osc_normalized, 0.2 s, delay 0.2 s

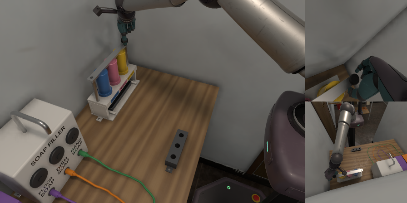R 752 -280 240, 0 0 -100, 56 -83 0, 29, tips 15 16 124, 15 77 125, 6 43 73, -10 40 64, -22 39 58. Base. Camera 309 440 735, 27 -63 -73, -92 -39 0

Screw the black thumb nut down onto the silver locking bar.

[-0.002, -0.006, 0.000, 0.000, 0.003, 0.205, 0.40, 0.000, 0.000, 0.000, 0.000, 0.000, 0.000, 0.000, 0.000, 0.000, 0.000, 0.000, 0.000, 0.000, 0.000, 0.000, 0.000, 0.000, 0.000]
